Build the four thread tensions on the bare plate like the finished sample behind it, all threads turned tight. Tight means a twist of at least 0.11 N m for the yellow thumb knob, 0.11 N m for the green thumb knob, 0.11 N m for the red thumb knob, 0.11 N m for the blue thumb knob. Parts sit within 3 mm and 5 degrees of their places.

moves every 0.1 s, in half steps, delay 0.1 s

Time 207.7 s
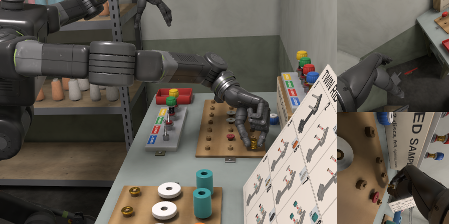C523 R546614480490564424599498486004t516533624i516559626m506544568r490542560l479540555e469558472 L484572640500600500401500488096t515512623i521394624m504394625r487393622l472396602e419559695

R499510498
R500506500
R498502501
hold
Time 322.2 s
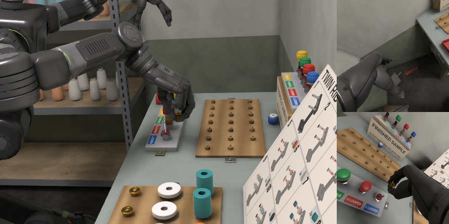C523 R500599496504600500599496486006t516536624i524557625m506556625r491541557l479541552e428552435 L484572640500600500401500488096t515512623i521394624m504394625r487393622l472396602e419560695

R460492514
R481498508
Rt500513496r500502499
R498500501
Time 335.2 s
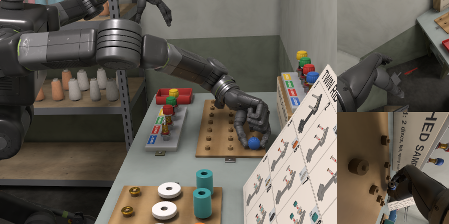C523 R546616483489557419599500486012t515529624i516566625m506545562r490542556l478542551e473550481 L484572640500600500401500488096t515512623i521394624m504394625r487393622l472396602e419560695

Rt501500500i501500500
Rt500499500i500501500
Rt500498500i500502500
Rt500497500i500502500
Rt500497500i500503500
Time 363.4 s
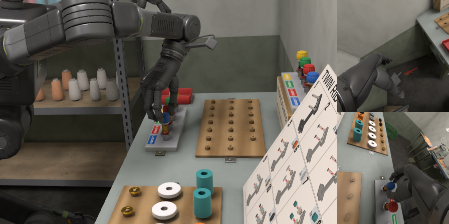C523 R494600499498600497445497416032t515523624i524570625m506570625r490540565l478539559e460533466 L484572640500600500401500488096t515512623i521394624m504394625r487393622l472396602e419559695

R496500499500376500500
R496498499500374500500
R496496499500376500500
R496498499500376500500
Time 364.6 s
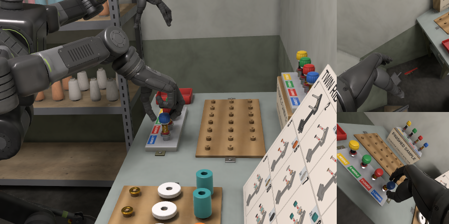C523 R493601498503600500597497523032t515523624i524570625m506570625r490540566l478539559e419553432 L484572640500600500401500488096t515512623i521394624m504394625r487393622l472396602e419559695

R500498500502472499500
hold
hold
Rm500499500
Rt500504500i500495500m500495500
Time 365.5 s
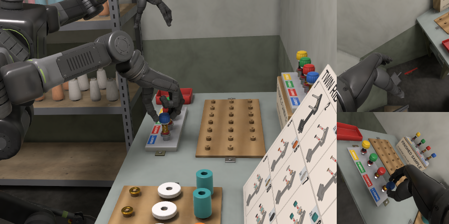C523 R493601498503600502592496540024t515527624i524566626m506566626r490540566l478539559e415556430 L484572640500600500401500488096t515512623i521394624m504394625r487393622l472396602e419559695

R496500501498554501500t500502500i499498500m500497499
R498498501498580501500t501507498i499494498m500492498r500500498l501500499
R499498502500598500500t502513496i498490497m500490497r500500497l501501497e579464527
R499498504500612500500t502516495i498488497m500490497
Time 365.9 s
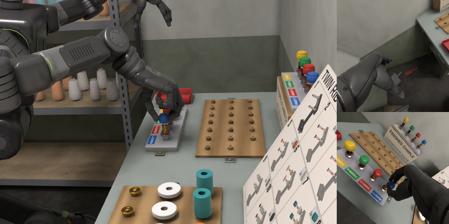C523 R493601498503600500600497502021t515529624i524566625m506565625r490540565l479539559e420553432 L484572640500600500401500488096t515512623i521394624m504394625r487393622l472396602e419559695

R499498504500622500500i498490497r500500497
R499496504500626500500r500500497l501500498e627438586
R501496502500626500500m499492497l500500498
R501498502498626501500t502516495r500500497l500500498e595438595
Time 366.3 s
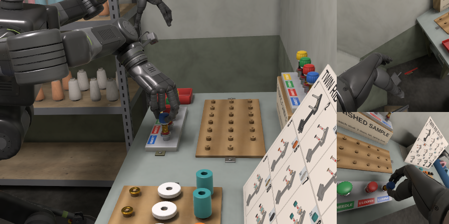C523 R493601498502600498571497430020t515529624i524564625m507564625r490540561l479540556e441544443 L484572640500600500401500488096t515512623i521394624m504394625r487393622l472396602e419559695

R501498502498626501500l500500498e576436595
R500496500498628501500i499492498r500501497l500501498e556440586
R500496500500626500500e542460571
R502496499502628499500t503516495r500501498l500501498e532480553
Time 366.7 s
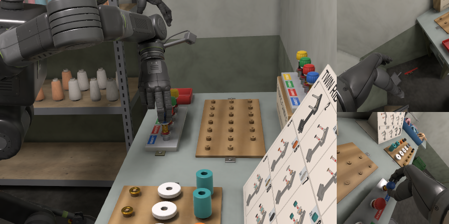C523 R494601499500600496496496400020t514529624i524564625m506564625r490541558l479540553e456533460 L484573640500600500401500488096t515512623i521394624m504394625r487393622l472396602e419559695

R501496498502626499500
R501498498502628499500e517514516
R501498498502628499500r500501499l500501499
R501498496502626499500
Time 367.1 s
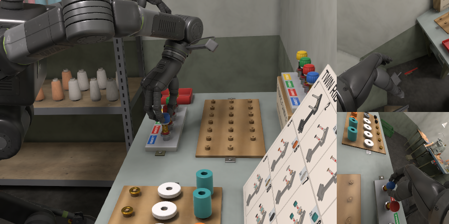C523 R494601499498600497424496436020t514530624i524564625m506564625r490541557l478541552e461532467 L484573640500600500401500488096t515512623i521394624m504394625r487393622l472396602e419559695

R499498496502626499500
R499498496502628499500i499491497r499501499
R498498494502628499500
R498498494504628499500
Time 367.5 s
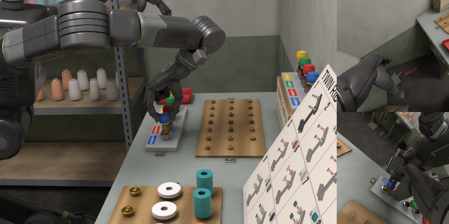C523 R494601498496600499401496513020t514529624i524564625m506564625r490542556l478542551e459536462 L484572640500600500401500488096t515512623i521394624m504394625r487393622l472396602e419559695

R497498497503630497500e428528417
R497498497501628498500e414540413
R497498497502626499500
R497498497502628499500
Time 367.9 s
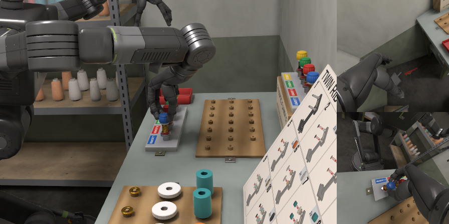C523 R494601498498600502443498582019t513529624i524564625m506564625r490543556l478542551e447541448 L484572640500600500401500488096t515512623i521394624m504394625r487393622l472396602e419559695

R497496497501628498500
R495496497503616497500t505516495i498492498r500501500
R496496499503596497500
R498496499503562497500
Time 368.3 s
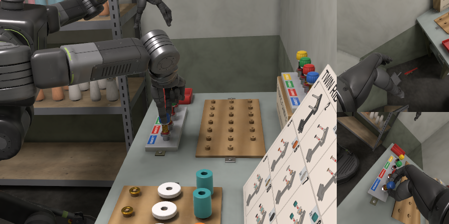C523 R493601498500600503518497598020t514530624i524564625m506565625r490543556l478542551e427548435 L484572640500600500401500488096t515512623i521394624m504394625r487393622l472396602e419560695

R498496501501530498500
hold
R498496501502502499500
hold
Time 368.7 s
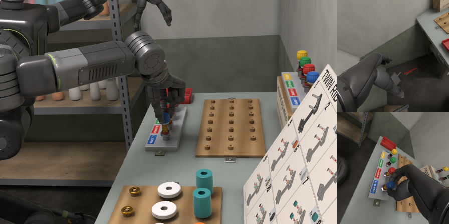C523 R494601498501600503537497593020t515530624i524565625m506564625r490543556l478542551e421552432 L484572640500600500401500488096t515512623i521394624m504394625r487393622l472396602e419560695

hold
R496496501499498498500t502510497i499494498m500494497
Rt500502500i500498500m500499500
Rt500499500i500501500m500501500
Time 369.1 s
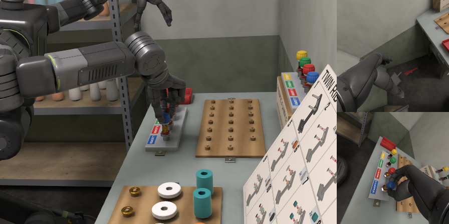C523 R494601498501600503537497593020t515530624i524565625m506565625r490543556l478542551e421552432 L484572640500600500401500488096t515512623i521394624m504394625r487393622l472396602e419560695

R498496499500494500500t500499500i500502500m500501500
R498498499500474500500t500498500i500502500m500502500
R500498500502448499500t500497500i500502500m500502500
R500498500502416499500i500503500m500503500
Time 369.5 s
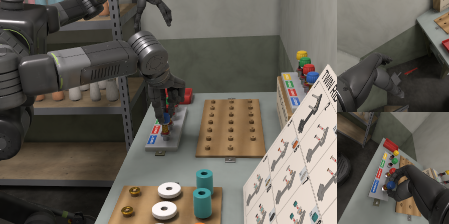C523 R493601498500600503527497596025t515528624i524568626m505567626r490543556l478542551e422551433 L484572640500600500401500488096t515512623i521394624m504394625r487393622l472396602e419560695

R502496499499390498500
R502496501499378498500m500502499
R501496504500374500500t501499500r500498503l501498502
R499496504500374500500t501498501m501500500r500499503l500499503e597476576
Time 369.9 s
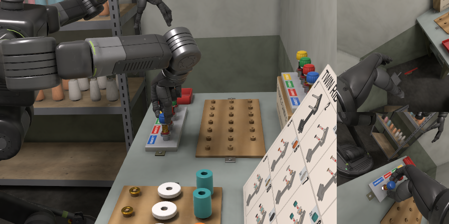C523 R494601498499600503458497591030t514526624i524570626m505570625r490543556l478542551e438546441 L484572640500600500401500488096t515512623i521394624m504394625r487393622l472396602e419560695

R499496502500374500500r500498507l501498506
R500496500500374500500r500500504l500499504
R500498500498374501500
R501498502498374499500r500500502l500500502e548476563
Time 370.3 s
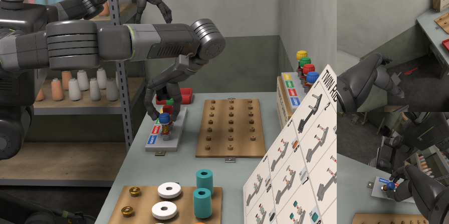C523 R494601498496600502405496529032t515524625i524571626m506570625r490541562l478540556e454543454 L484572640500600500401500488096t515512623i521394624m504394625r487393622l472396602e419559695

R499498502499374498500e530462552
R498496501499376498500r500500502e517452545
R496496501500374500500r500500502l501500501e505452532
R496496501498376501500l501500501
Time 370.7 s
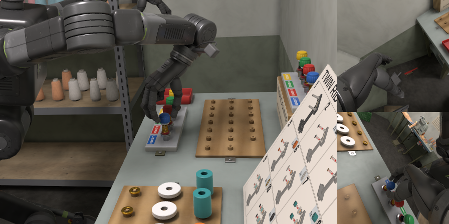C523 R494601498497600499414497449032t515524625i524571626m506570625r490541564l478540558e461537465 L484573640500600500401500488096t515512623i521394624m504394625r487393622l472396602e419559695

R496498501500376500500
R498500501500376500500r500499501e477482478
R498498499500376500500l500499501
R496498499500376500500
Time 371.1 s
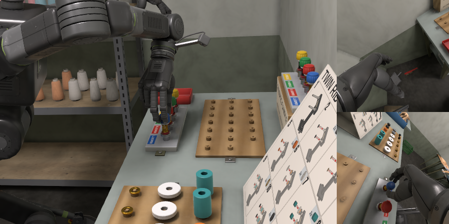C523 R494601499499600497480497402032t515524625i524571626m506570625r490541566l479540559e459532465 L484572640500600500401500488096t515512623i521394624m504394625r487393622l472396602e419559695

R496498499500376500500
R496498499500376500500
R497498497500374500500
R496500499502376499500e397572403
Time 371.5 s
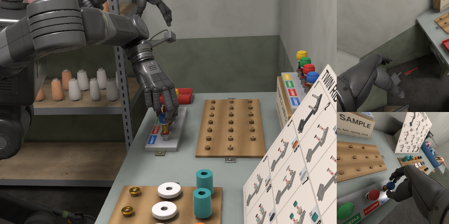C523 R493601499501600497559497420032t515524625i524571626m506570625r490540566l478539560e448532453 L484572640500600500401500488096t515512623i521394624m504394625r487393622l472396602e419559695

R497500497501376498500
R497500497499382498500
R498498494499388498500
R499498496502402499500
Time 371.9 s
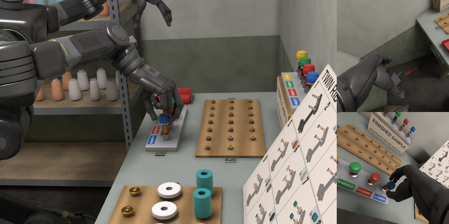C523 R493601498503600499599497487032t515524625i524571626m506570625r490540566l478539560e428547435 L484572640500600500401500488096t515512623i521394624m504394625r487393622l472396602e419559695

R501498498502416499500
R501498498502442499500
R502496499501470498500
hold
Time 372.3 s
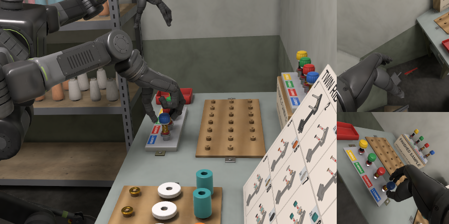C523 R493601498503600501593497536032t515524625i524571626m506570625r490540566l478539560e416556431 L484572640500600500401500488096t515512623i521394624m504394625r487393622l472396602e419559695

R498498501
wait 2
Rt500502500i500498500m500499500
Rt500506500i500494500m500495500
R498498501501502502500
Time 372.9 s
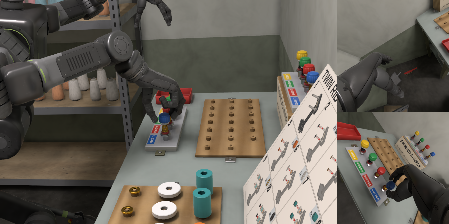C523 R493601498504600502593496537031t515524625i524570626m506570625r490540566l478539560e415556430 L484572640500600500401500488096t515512623i521394624m504394625r487393622l472396602e419559695

Rt500506500i500494500m500495500
R498498501500508500500t500502499i499498499m500499499
R496498501498528501500t500508497i499495498m500496498r500500499l500501499
R496498501498554501500t501515495i498492497m500493497r500500497l501500497
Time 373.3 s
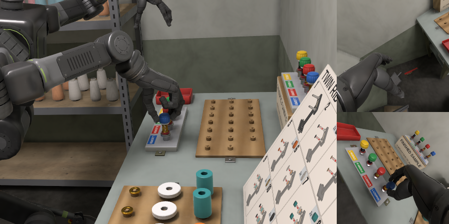C523 R493601498503600502593496536023t515528625i524566626m506566626r490540566l478539560e415556431 L484572640500600500401500488096t515512623i521394624m504394625r487393622l472396602e419559695

R496498501498582501500t502519494i499490497m499491497
R499498502499598498500t502517495r500500497l501501497
R499498502500612500500i498490497m499491497r500500497l501501497e608452548
R501498502500620500500e622446568
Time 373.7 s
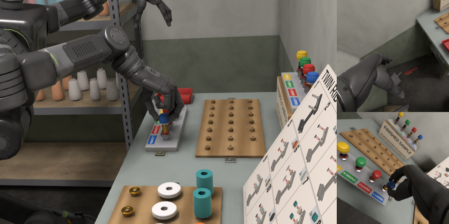C523 R493601498503600499599497489020t515531624i525565625m506565625r490540563l479539557e424551434 L484572640500600500401500488096t515512623i521394624m504394625r487393622l472396602e419559695

R501498502500626500500r500500497l500500498e625444586
R501498502500628500500r500500497l500500498e610442593
R500498500500626500500e591442596
R500498500498626501500t503517495r500501497l500501498e573442593
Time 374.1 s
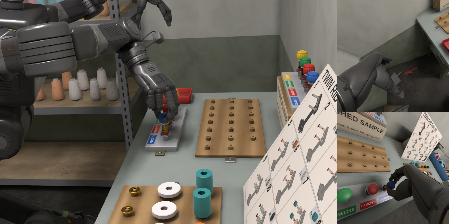C523 R493601499502600498561497421020t514530624i524565625m505565625r490540560l479540554e446540448 L484573640500600500401500488096t515512623i521394624m504394625r487393622l472396602e419559695

R499498498498626501500e555452582
R499498498500626500500e541466567
R499498498500628500500r500501499l500501499e531486549
R499498498500626500500
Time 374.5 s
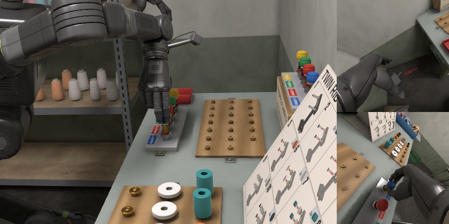C523 R494601499500600497482497402020t515530624i524565625m505565625r490541557l478541552e458531464 L484573640500600500401500488096t515512623i521394624m504394625r487393622l472396602e419559695

R499498496500626500500e514512513
R499498496502626499500r499501499
R499498496502624499500
R497498497502624499500
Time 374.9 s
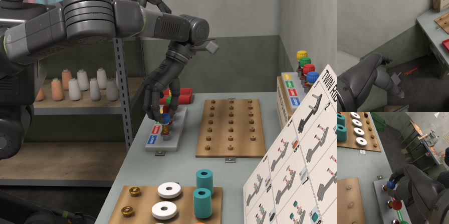C523 R494601499497600498415497448020t515530624i524565625m505565625r490542556l478542551e461533467 L484572640500600500401500488096t515512623i521394624m504394625r487393622l472396602e419559695

R497498497500626500500
R497498497500626500500
R497498497500626500500
R495498497500626500500e430538418
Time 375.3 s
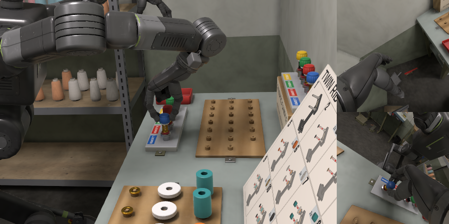C523 R494601498497600501404497527020t515530624i524565625m505565625r490542556l478542551e456537459 L484572640500600500401500488096t515512623i521394624m504394625r487393622l472396602e418559695

R495498497500628500500
R495498497502624499500
R496498499501624498500e395540425
R494498500499624498500
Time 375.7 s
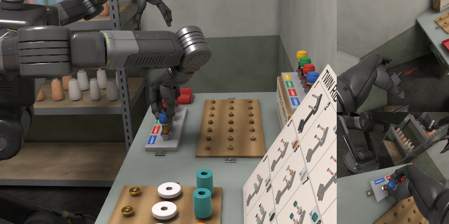C523 R494601498498600503456497590020t514530624i524565625m505565625r490542556l478542551e441543443 L484573640500600500401500488096t515512623i521394624m504394625r487393622l472396602e419560695

R494498500499612498500
R496498501501594498500
R496498501501560498500
R498498501499528498500
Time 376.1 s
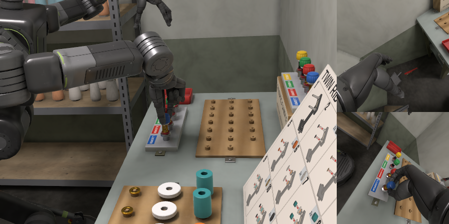C523 R493601498500600504529497596020t514531624i524565625m505565625r490542556l478542551e423551433 L484572640500600500401500488096t515512623i521394624m504394625r487393622l472396602e419559695

hold
hold
Rt503515496i499491498m500493497r500501500
Rt501507498i499496499m500497499
R498498501500498500500t500499500i499500500m500501500r500499500
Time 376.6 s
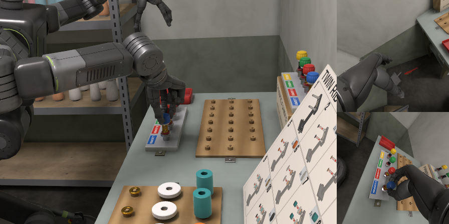C523 R493601498501600503540496591020t515530624i524565625m505565625r490543556l478542551e420553432 L484572640500600500401500488096t515512623i521394624m504394625r487393622l472396602e419559695

R498498501500492500500i500501500r500499500
R498498501500466500500t500498500i500502500m500502500
R498498501500434500500t500498500i500502500m500502500
R500498500500402500500t500497500i500503500m500503500
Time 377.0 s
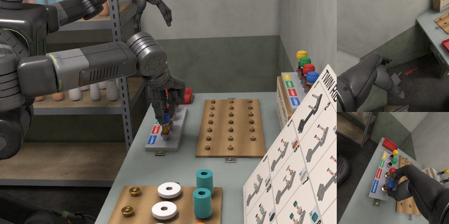C523 R493601498501600503528497596024t514528624i524568626m505567625r490542556l478542551e422552433 L484572640500600500401500488096t515512623i521394624m504394625r487393622l472396602e419559695

R500496500500386500500m500503500
R501496502499376498500t500498500m500502500
R501496504499374498500t500498500i500500499r500499502l500499501
R501496504500374500500t500498500m501500500r500499506l500499503
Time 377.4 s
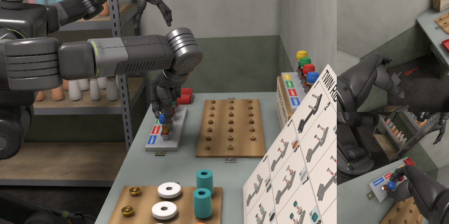C523 R494601498499600503454497589030t514526624i524570626m505571625r490542556l478542551e438547441 L484572640500600500401500488096t515512623i521394624m504394625r487393622l472396602e419559695

R499496502500374500500i499500500l500499503
R499498502500376500500i500500501l501498506
R499498502498374499500t501499500r500500502l500500503e557480567
R501498502498374499500r500500502l500501503e543464562
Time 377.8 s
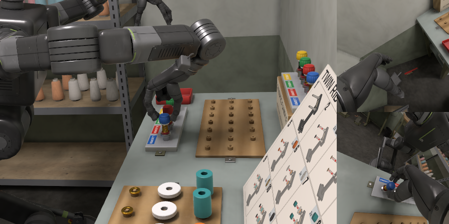C523 R494601498497600502404496526031t514524624i523570626m506571625r490541562l478539556e455545454 L484572640500600500401500488096t515512623i521394624m504394625r487393622l472396602e419559695

R499496502498374499500r500500502l500500502e531448556
R498496501498374501500r500500502l501499503e517454543
R496496501500374500500r500500502e506448536
R496498501500374500500
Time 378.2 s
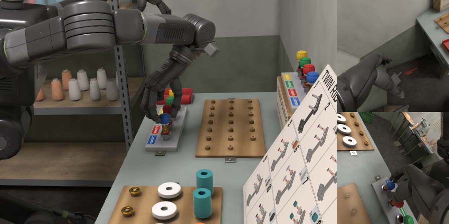C523 R494601498497600498416497446032t515523624i524570626m506571625r490541564l478539559e461537465 L484573640500600500401500488096t515512623i521394624m504394625r487393622l472396602e419559695

R496498501500374500500r500500501e483462499
R496500501500374500500
R498498499500376500500
R498498499500374500500
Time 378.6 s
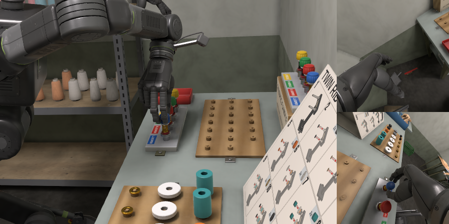C523 R494601499499600497484497401032t515523624i524570626m506571625r490541566l479539560e458530465 L484572640500600500401500488096t515512623i521394624m504394625r487393622l472396602e419559695

R496498499500376500500
R496498499500376500500
R496500499500374500500
R497498497501374498500e392578400
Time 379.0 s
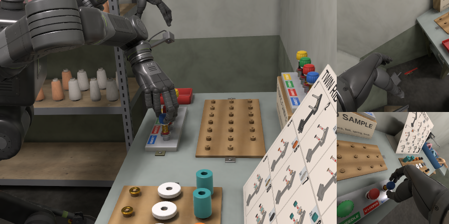C523 R493601499501600498562497421032t515523624i524570626m506571625r490541566l479539560e448532453 L484572640500600500401500488096t515512623i521394624m504394625r487393622l472396602e419560695

R497500497501376498500
R498498494499382498500
R499500496499390498500
R499498496500398500500
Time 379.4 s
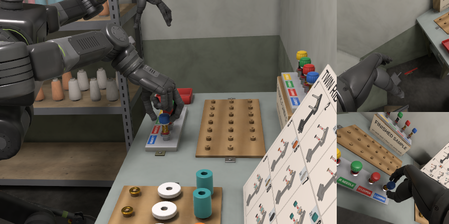C523 R493601498503600499600497491032t515523624i524570626m506571625r490541566l479539560e427547435 L484572640500600500401500488096t515512623i521394624m504394625r487393622l472396602e419559695

R501500496502404499500
R501498498502428499500
R501498498502462499500
hold
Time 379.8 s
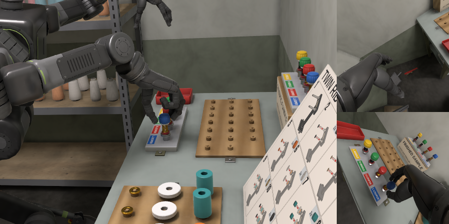C523 R493601498503600501589497545032t515523624i524570626m506571625r490541566l479539560e415556430 L484572640500600500401500488096t515512623i521394624m504394625r487393622l472396602e419559695

hold
R498498501i500498500
Rt500505500i500494500m500495500
R498498501500502500500t500509500i500494500
Rt500504500i500493499m500495500
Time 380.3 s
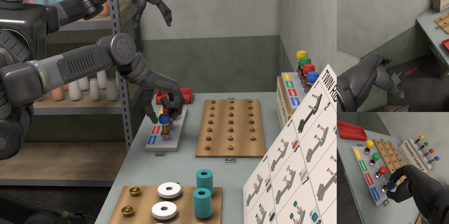C523 R493601498503600502588497547030t515524624i524568626m506570625r490541566l479539560e415556430 L484572640500600500401500488096t515512623i521394624m504394625r487393622l472396602e419559695

R498498501500508500500t500503500i500499499m500495500
R496498501500534500500i499496499m500498499
R496500501500564500500t501510497i499493498m500496498r500500498l500500498
R497498503498588501500t502517495i498489497m500493496r500500497l501500497
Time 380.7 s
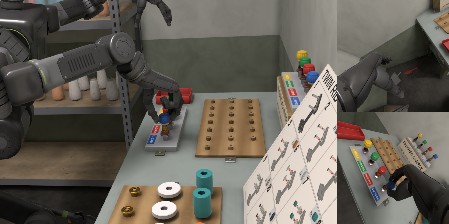C523 R493601498503600502592497539023t515528624i524566626m506566626r490541566l479539560e415556430 L484572640500600500401500488096t515512623i521394624m504394625r487393622l472396602e419559695

R497498503500600500500t502518495i498488497m499491497e576468526
R499498502500610500500t502516495r500500497l501501497
R499498504500618500500r500500497
R499498502498624501500m500492497l500500498
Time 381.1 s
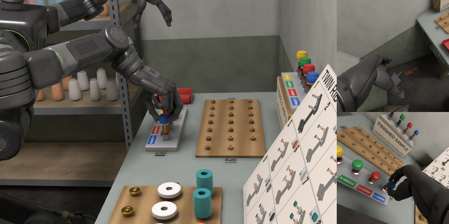C523 R493602498503600500597497477020t515530624i524565626m506565625r490540563l479539557e428550435 L484573640500600500401500488096t515512623i521394624m504394625r487393622l472396602e419560695

R499498502498626501500r500500497l500500498e618444589
R499498502500626500500e599440598
R501498502500626500500r500501497l500501498e577432594
R500498500498626501500e559438589
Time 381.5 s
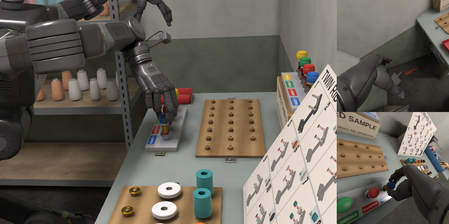C523 R493601499502600498550497413020t515530624i524565626m506565625r490540559l479540554e449539451 L484572640500600500401500488096t515512623i521394624m504394625r487393622l472396602e419559695

R500498500501628502500r500501498l500501498e547460576
R500498500500628500500
R499498498500624500500e525508530
R499498498500624500500t501517495m500493497r500501499l500501499
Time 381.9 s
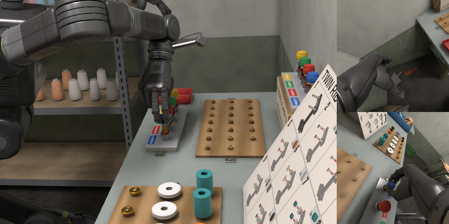C523 R494601499499600497468497405020t515530624i524565626m506565625r490541557l478541552e459532465 L484572640500600500401500488096t515512623i521394624m504394625r487393622l472396602e419559695

R499496498500626500500
R499498498502626499500e498520486
R499498496502624499500
R497496497500624500500
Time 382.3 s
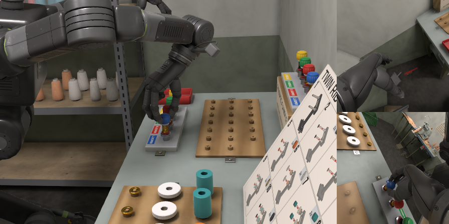C523 R494601499497600498409496459020t515530624i524565626m506565625r490542556l478542551e461535466 L484573640500600500401500488096t515512623i521394624m504394625r487393622l472396602e419559695

R497496497500624500500
R497498497500626500500t502514496i499491497m500494498r499501499
R496498499500626500500t501511497i499492498m500495499
R496496499500624500500t502513496i499491497m500494498e420530419
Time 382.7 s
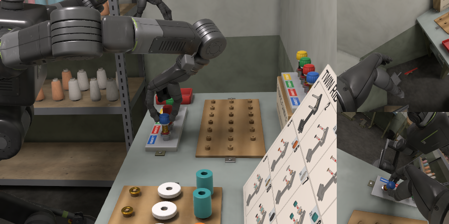C523 R494601498497600501409496540020t514530624i524564626m506565625r490542556l478542551e454539456 L484572640500600500401500488096t515512623i521394624m504394625r487393622l472396602e419559695

R495496497499624498500t502515495m500493497
R495498497499624498500t502514496m500495498
R496498499500624500500t502515495i498491497m500493497e394546431
R496496501502620499500t503517495i498489497m500492497
